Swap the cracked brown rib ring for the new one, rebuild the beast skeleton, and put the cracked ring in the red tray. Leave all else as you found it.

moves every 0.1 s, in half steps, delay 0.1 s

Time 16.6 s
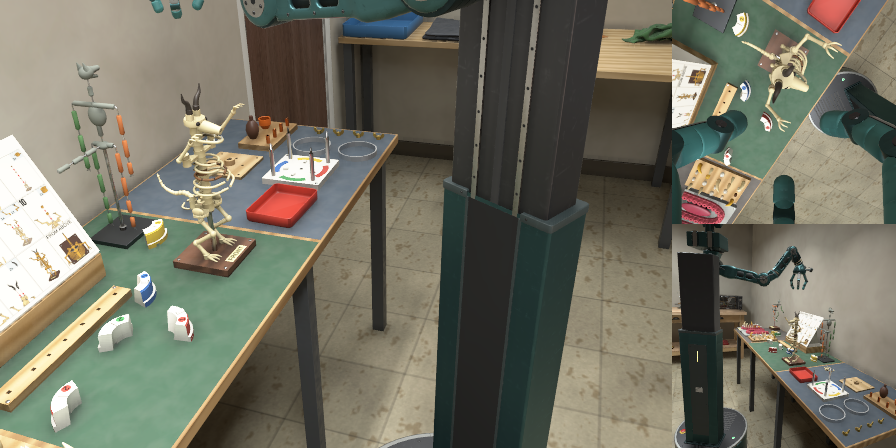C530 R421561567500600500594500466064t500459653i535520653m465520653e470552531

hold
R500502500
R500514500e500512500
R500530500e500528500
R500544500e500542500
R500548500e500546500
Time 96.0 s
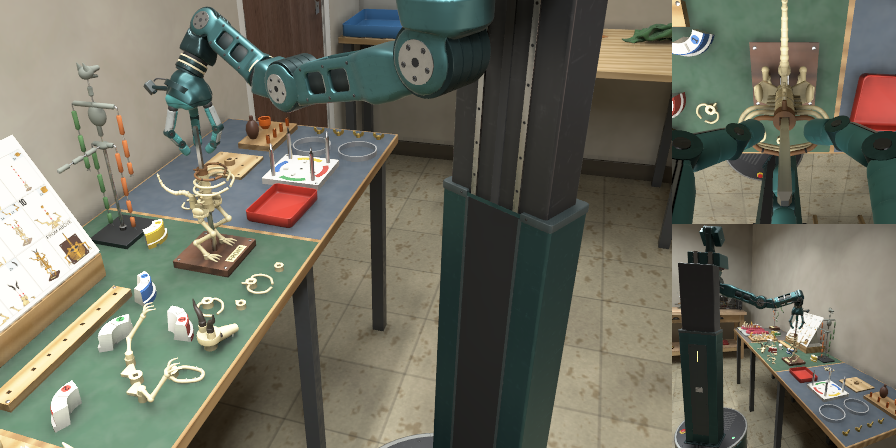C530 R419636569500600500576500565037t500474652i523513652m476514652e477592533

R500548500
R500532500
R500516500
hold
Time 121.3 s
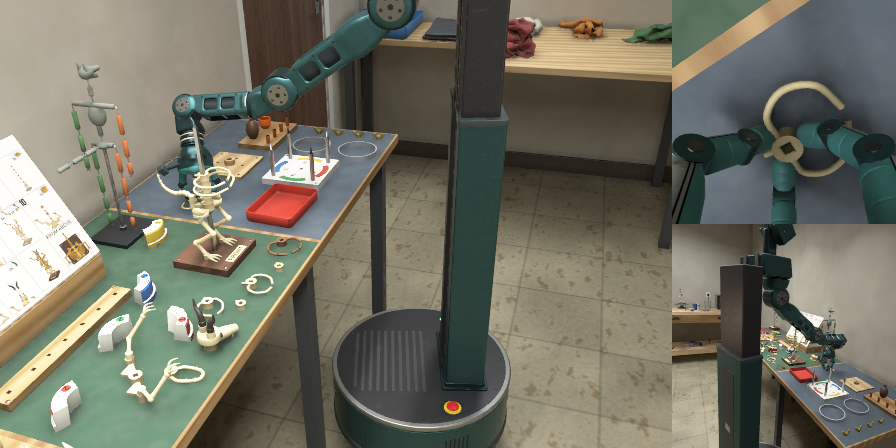C530 R400699633500600500482500598018t500484651i517510652m486508650e460627638

hold
hold
R500496500
R500482500i481488489m514493492e500484500
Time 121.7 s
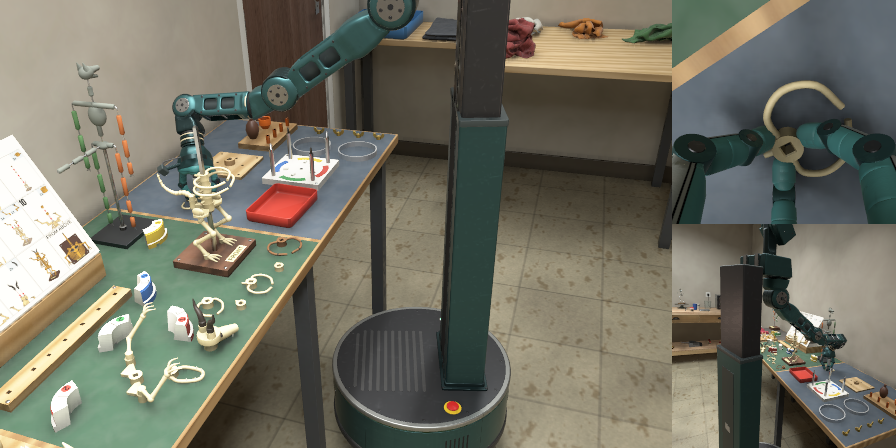C530 R400699633500600500482500598018t500484651i517510652m486508651e460627638

R500466500e500466500
R500452500e502458499
R502452499e502460499
R500460500e499458498
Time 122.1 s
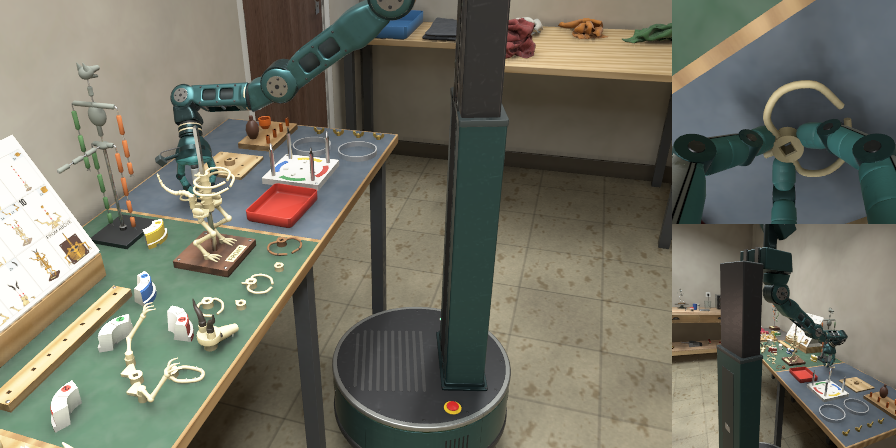C530 R400689633500600500482500598018t500484651i517510652m486508650e460620638

R500476500e498462499
hold
Ri481488489m514493493
hold
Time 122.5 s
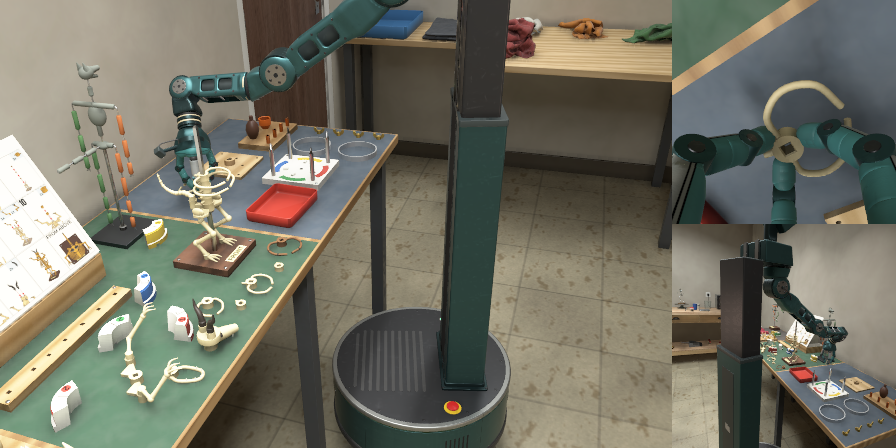C530 R400687633501600500482500598018t500484651i517510652m486508650e460615638

Ri481488489m514493493
Ri481488489m514493493
R500498500502496501500i481488489m514494493
R500500500502486501500i481487489m514494493
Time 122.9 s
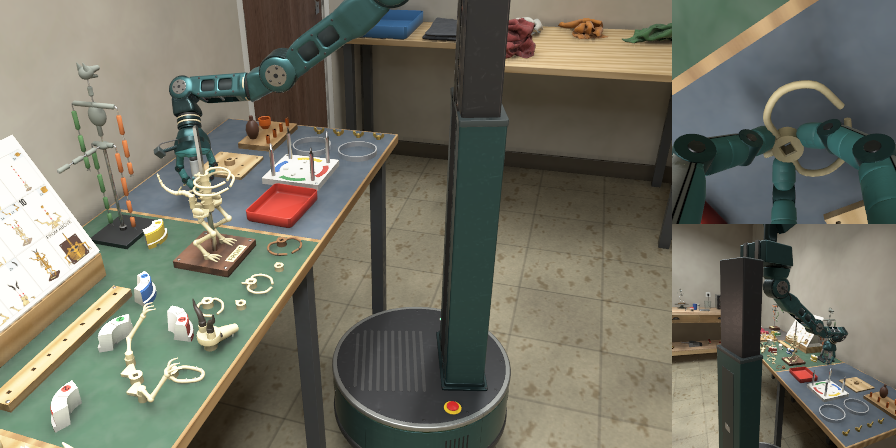C530 R400687633500600501480499598018t500484651i517510652m486508651e460615638

R502502501503470503500i481487489m514494493
R505502505506452507500i481487489m514494493
R508504506511436510500i481487489m514494493
R508504508512428507500i481487489m514494493
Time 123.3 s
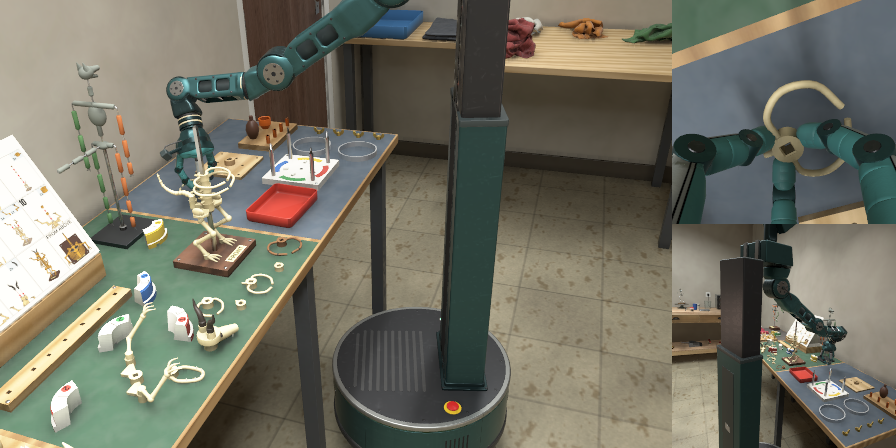C530 R401688634494600505446492584018t500484651i517510652m486508651e458614636

R506504509514424507500i481487489m514494493
R503502512516424504500i481487489m514494493
R502502516519424501500i481487489m514494493
R499498519520424499500i481487489m514494493
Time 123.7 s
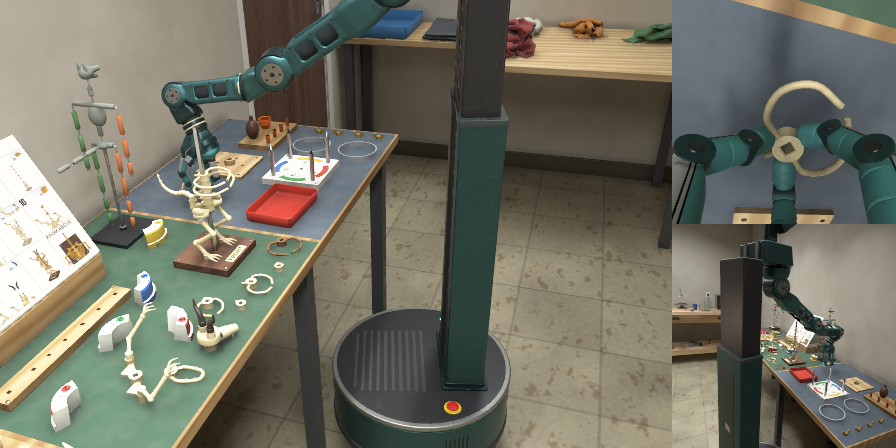C530 R401688637487598512410483541018t500484651i517510652m486508651e457612632

R496494524520424497500t501511495i481487489m514494493
R493488529521426492500t501511495i481487489m514495493
R490478534522426490500t501511495i481487489m514495493
R489468536521426486500t501511494i481487488m514495493
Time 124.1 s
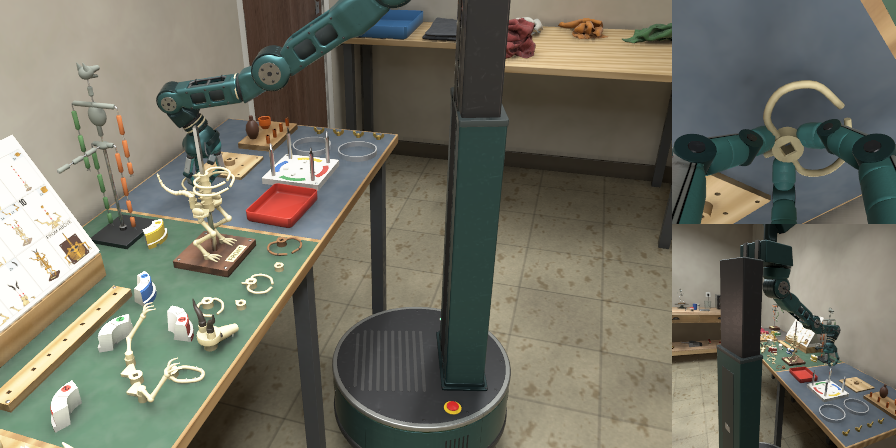C530 R400685644484597518402487486018t500484651i517510652m486508651e455610629

R489460542520426482500t501511494i481486488m514495493
R488448547521428478500t501511494i481486488m514495493
R491438550522430473500t501511495i481487489m514495493
R499430552521430471500t501511495i481487489m514495493
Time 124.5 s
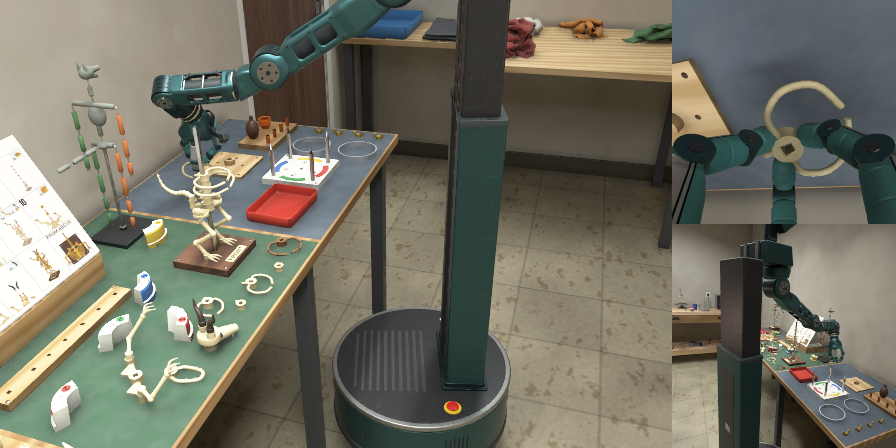C530 R398675653489597524418504443018t500484651i517510652m486508651e455610627

R515430554519434472500t501511495i481486488m514495493
R541436551516446475500t501511494i481486488m514495493
R561442550513458480500t501511494i481486488m514495493
R585454546510468483500t501511494i481486488m514495493
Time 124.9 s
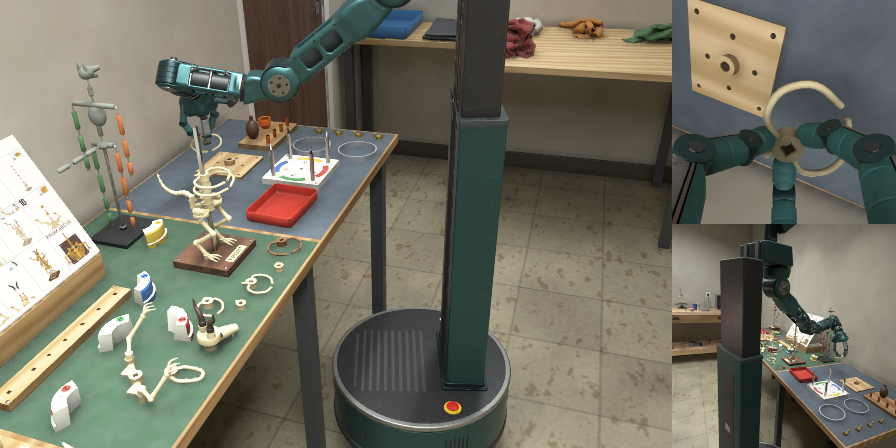C530 R406660665495595532452525416018t500484651i517510652m486508651e464621628

R605468542507476486500t501511494i481486488m514496493
R618480537505484488500t501511495i481486488m514496493
R622486531506490490500t501511495i481486488m514496493
R622490523506494492500t501511495i481486488m514496493
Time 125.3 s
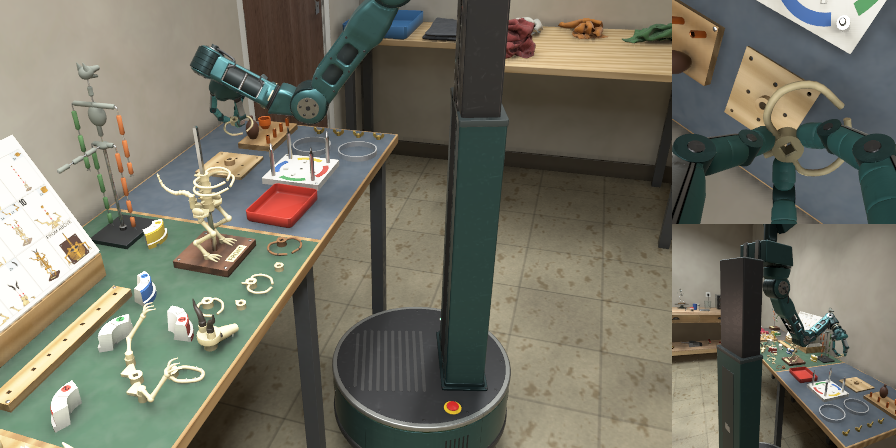C530 R427656672498594534463531413018t500484651i517510652m486508651e481636630

R624494516504496493500t501511495i481486488m513496494
R625498512504500493500t501511495i481486488m513496494
R625500510504502491500t501511495i481486488m513496494
R626502506504502491500t501511495i481486488m513496494
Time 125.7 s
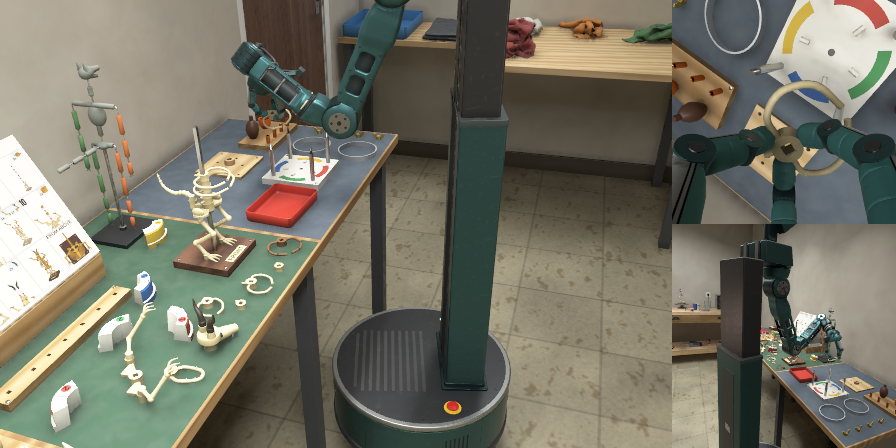C530 R457654675503593538466536413018t500484651i517510652m486508651e500645629

R625502504502504491500t501511495i481486488m513496494
R623502504501508489500t501511495i481486488m513496494
R622504507499512488500t501511494i481486488m513496494
R622506513493516483500t501511494i481486488m513497494
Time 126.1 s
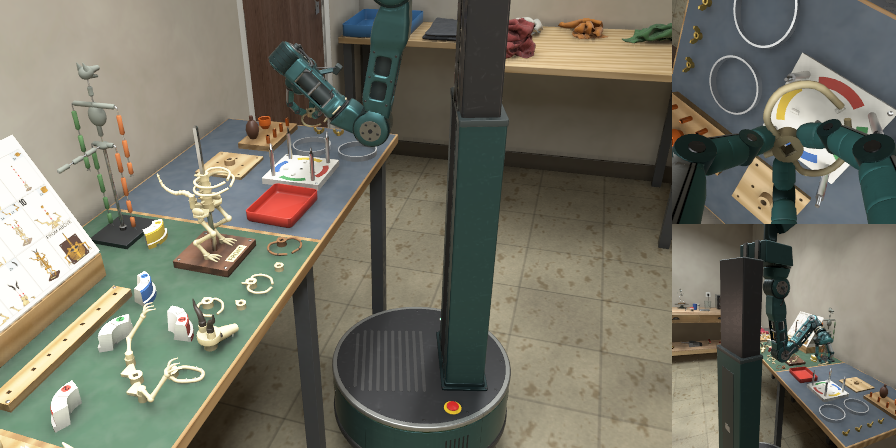C530 R480655675510592538464539415018t500484651i517510652m486508651e519648627

R619508520490520480500t501511494i481486488m513497494
R615522513486526479500t501511495i481486488m513497494
R610540501485530481500t501511495i481486488m513497494
R602558495480536489500t501511495i481486488m513497494
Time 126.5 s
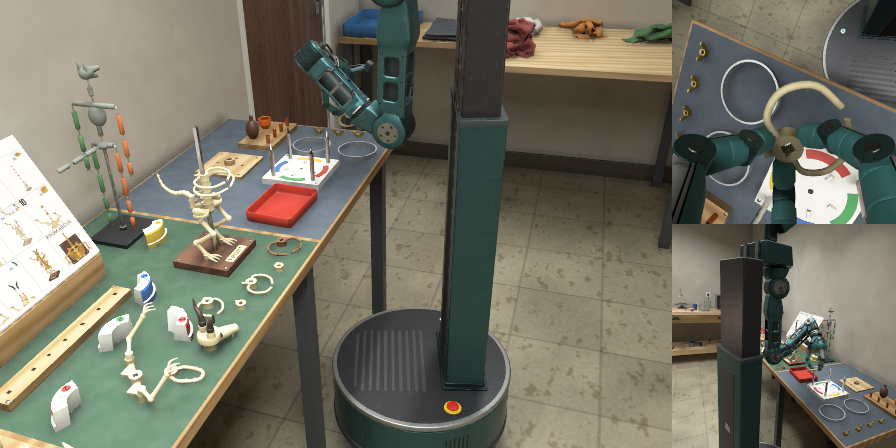C530 R507661677529593523452535419018t500484651i517510652m486508651e530649623

R597570492478542494500t501511494i481486487m513497494
R593576485475548499500t501511494i481486487m513497494
R592570479472548503500t501511494i481486488m513497494
R588536487472536512500t501511494i482486488m513497494
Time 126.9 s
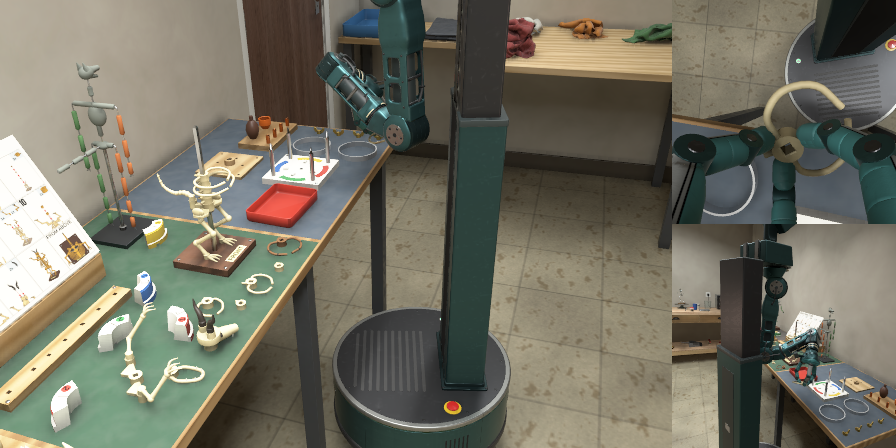C530 R525674674532595498430522432018t500484651i517510652m486508651e534648617

R587500499473520522500t501511495i482486488m513497494
R574474530482496532500t501511495i482486488m513497494
R556464570498468540500t501510495i482486488m513498494
R533458599512450536500t501511495i482486489m512498495
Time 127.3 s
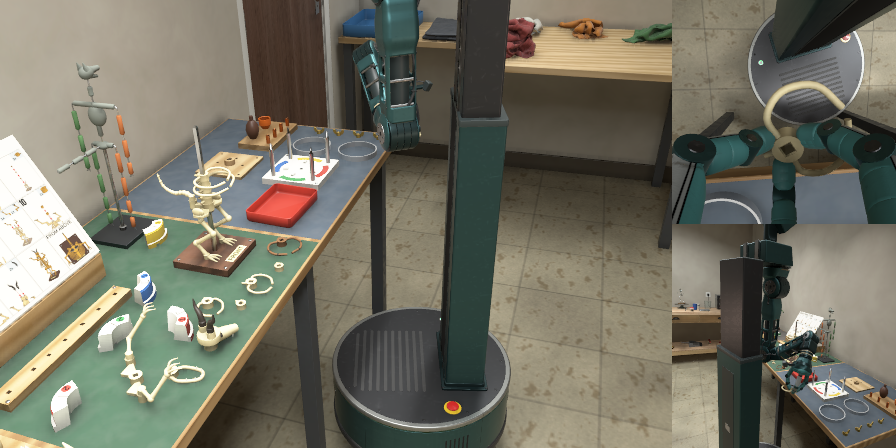C530 R541671681508599486432495427018t500484651i517510652m486508651e527649620

R510452605519446526500t501511495i482486488m512498495
R493456589521454515500t501511495i482486488m512498495
R489468559517468508500t501511495i482486488m512498495
R492482531509482504500t501511495i482486488m512498495
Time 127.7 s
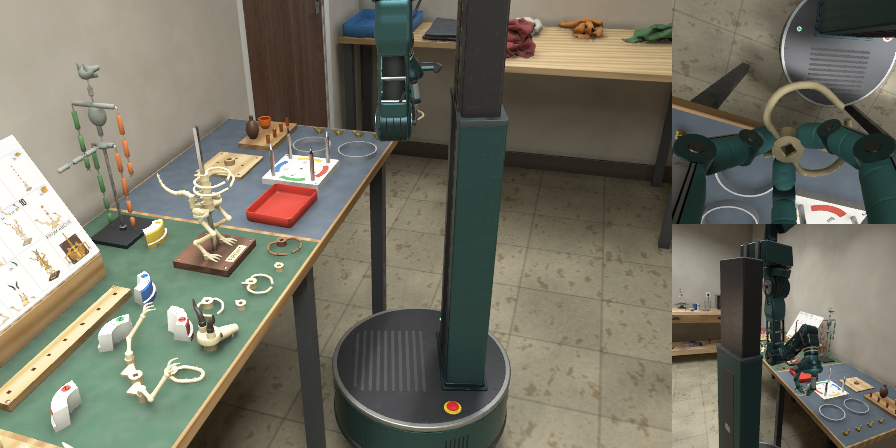C530 R540663698500600498456498410018t500484651i517510652m486508651e527649632

R495490512504492501500t501511495i482486488m512498495
R499498502t501511495i482486488m512498495
R500500500t501511495i482486488m512498495
Rt501511494i482485488m512498495
Rt501511494i482485488m512498495 B496500500
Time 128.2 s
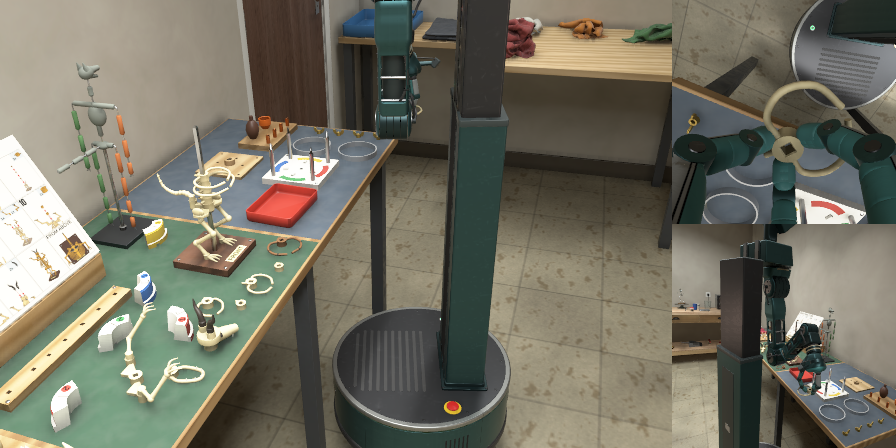C530 R539663699500600499458499409018t500484651i517510652m486508651e528648634

Rt501511494i482485488m512498495 B483500500
Rt501510495i482485488m512498495 B467500500
Rt501510495i482485488m512498495 B454500500
Rt501510495i482485488m512499495 B451500500
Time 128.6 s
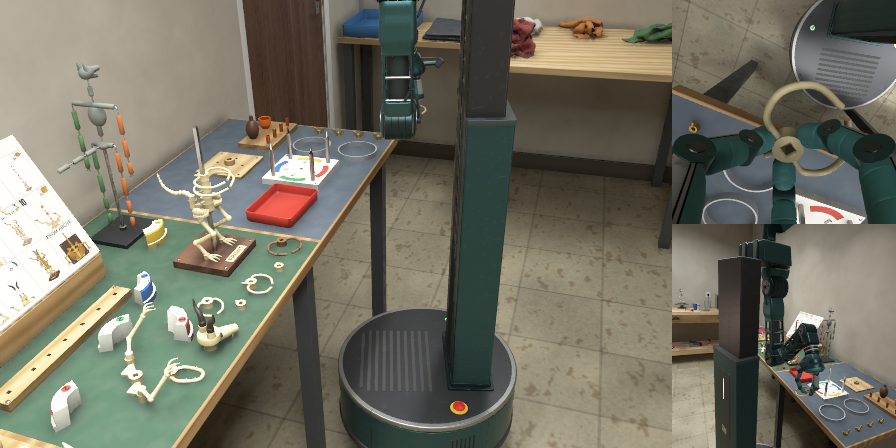C530 R547663698501600499458500409018t500484651i517510652m486508651e539648633

Rt501510495i482485488m512499495 B456500500
Rt501510495i482485488m512499495 B470500500
Rt501510495i482485488m512499495 B487500500
Rt501510495i482485488m512499495 B498500505
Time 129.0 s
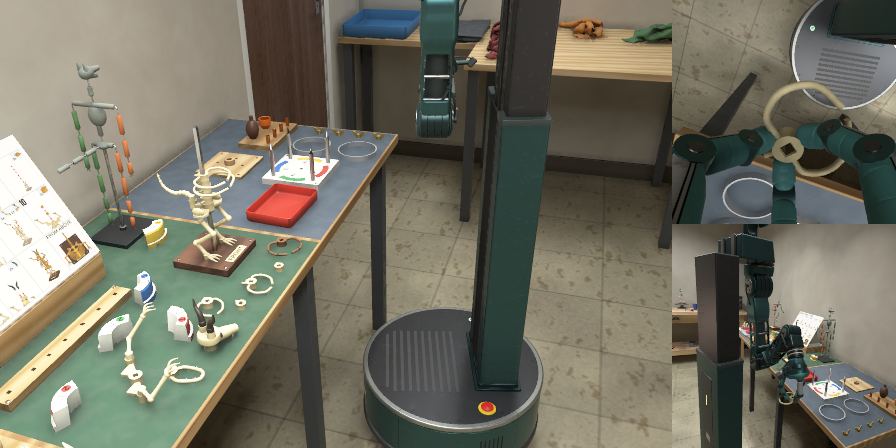C530 R566663697499600499458499409018t500484651i517510652m486508651e553648632

Rt501510495i482485488m512499495 B499500513
Rt501510495i482485488m512499495 B496500523
Rt501510495i482485488m512499495 B494500531
Rt501510495i482485488m512499495 B492500540
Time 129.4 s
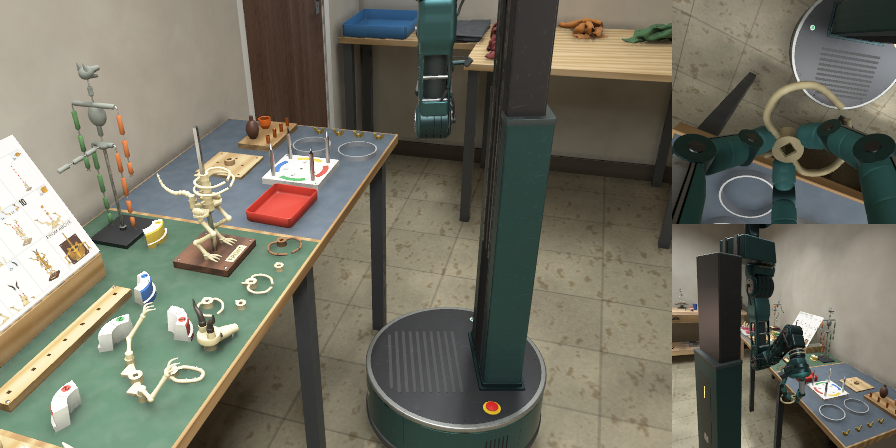C530 R561663696500600499463499407018t500484651i517510652m486508651e553648631

R500500500t501510495i482485488m512499495 B490500548
Rt501510495i482485488m512499495 B488499555
Rt501510495i482485488m512499495 B487499562
Rt501510495i482485488m512499495 B487499567
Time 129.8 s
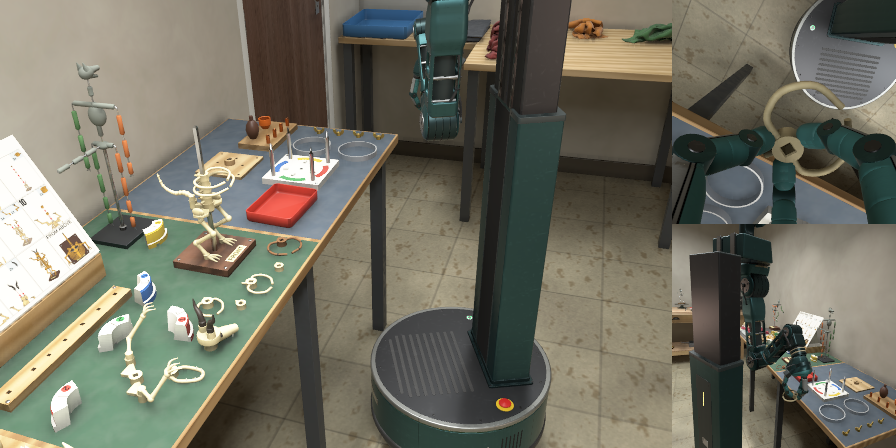C530 R555663695500600499476499403018t500484651i517510652m486508651e557648628

Rt501510495i482485488m512499495 B486499572
Rt501510495i482485488m512500495 B484499577
R498500499t501510495i482485488m512500495 B483499581
Rt501510495i482485488m512500495 B483499583
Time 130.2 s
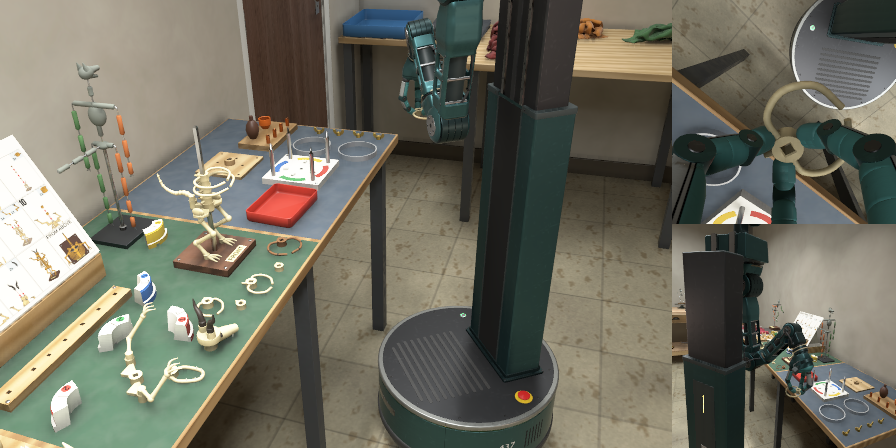C530 R545663689500600499500499400018t500484651i517510652m486508651e562648625

Rt501510495i482485488m512500495 B483499584
Rt501510495i482485488m512500496 B483499586
Rt501510495i482485488m512500496 B483498586
Rt501510495i482485488m512500496 B483498584
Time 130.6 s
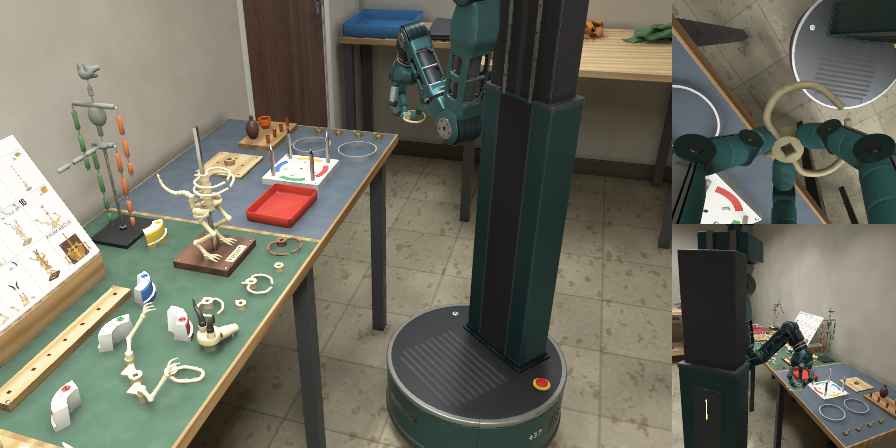C530 R537663680500600500525499403018t500484651i517510652m485508651e569648623

Rt501510495i482485488m513500495 B483499581
Rt501510495i482485488m513500495 B484499577
Rt501510495i482485488m513500495 B485499574
Rt501510495i482484488m513500495 B486499570
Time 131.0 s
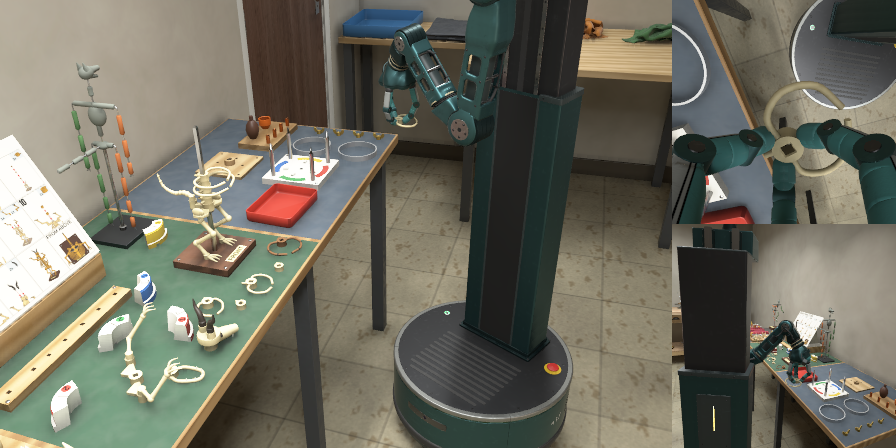C530 R531663671501600500546499411018t500484651i517510652m486508651e576648623

R500500500t501510495i482484487m513500495 B487499563
Rt501510495i482484487m513500495 B488499557
Rt501510495i482484487m513500495 B490499549
Rt501510495i482484488m513500495 B492499542
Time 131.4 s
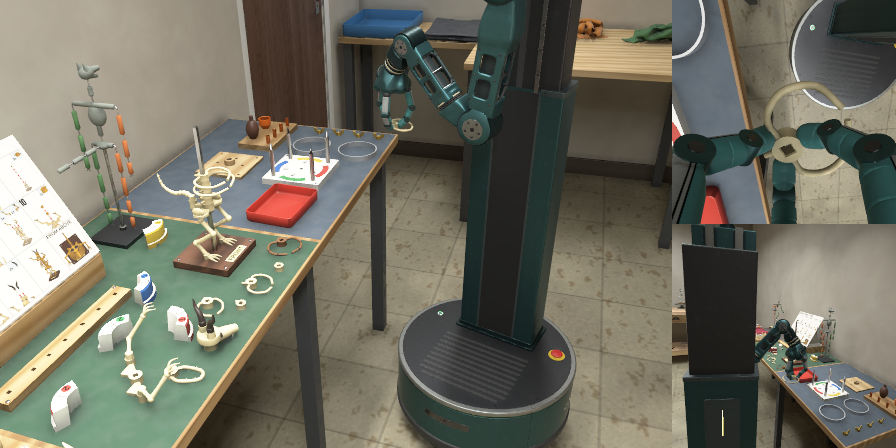C530 R529663665501600500560499420018t500484651i517510651m486508651e581648623

R500500500t501510495i482484488m513500495 B493499533
Rt501510495i482484487m513501495 B495499524
R501500502t501510495i482484487m513501495 B497500515
Rt501510495i482484487m513501495 B499500507
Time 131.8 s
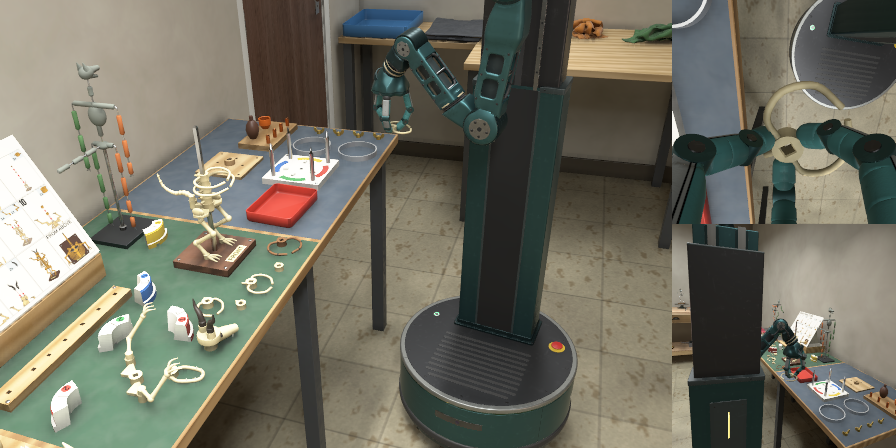C530 R528663661501600500567499425018t500484651i517510651m486508651e583648624

Rt501510495i482484487m513501495 B503500503
Rt501510495i482484488m513501496 B510500503
Rt501510495i482484488m513501496 B518500506
Rt501510495i482484487m513501495 B527500511
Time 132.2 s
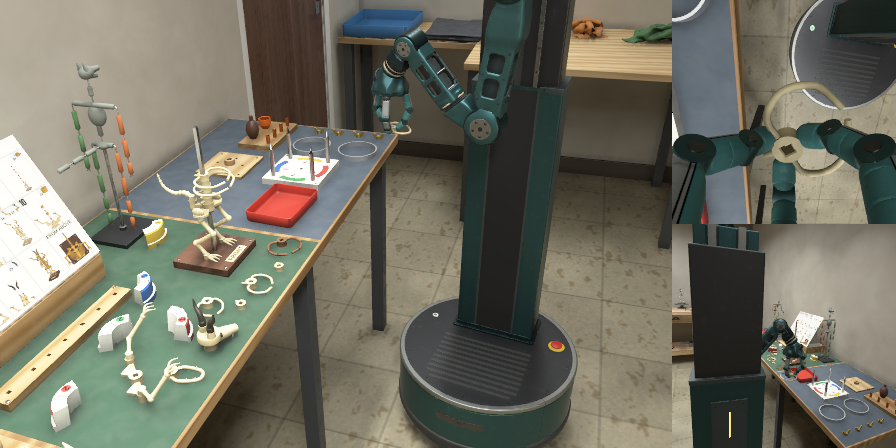C530 R527663659500600499567499426018t500484651i517510652m485508651e581648621

Rt501510495i482484487m513501495 B535500514
Rt501510495i482484487m513501495 B542500517
Rt501510495i482484487m513501495 B548501519
Rt501510495i482484487m513501495 B554501521
